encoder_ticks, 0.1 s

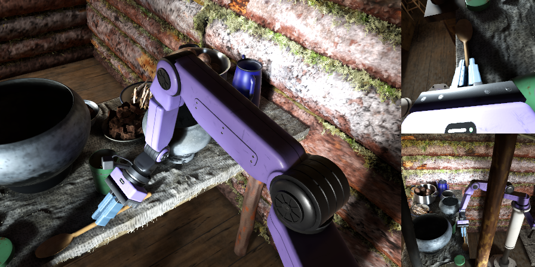R joints 24 -27 77 88 78 52 19, 496 134 19, -4 77 -63, 100 6 0, 10. Camera -17 235 701, 61 -46 -65, -58 -82 4
2324,1736,2924,3053,2940,2643,2260,10

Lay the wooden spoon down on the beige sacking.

2324,1736,2924,3052,2940,2644,2260,35
